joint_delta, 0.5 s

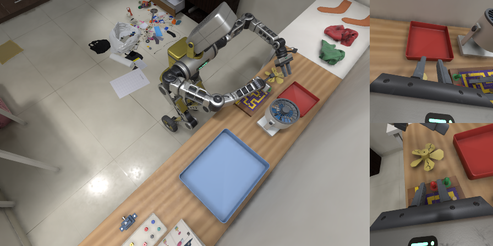R joints 86 -13 -90 62 -81 38 -16, 447 298 73, 8 79 -61, 100 -10 0, 28. L joints 55 91 -54 103 -85 36 -5, 516 432 118, 79 -22 -57, -26 -96 0, 28. Torso joints 244. Base. Camera 567 -647 1090, -28 30 -91, 72 69 1

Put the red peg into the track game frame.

R606616528692496537632500 B500500500
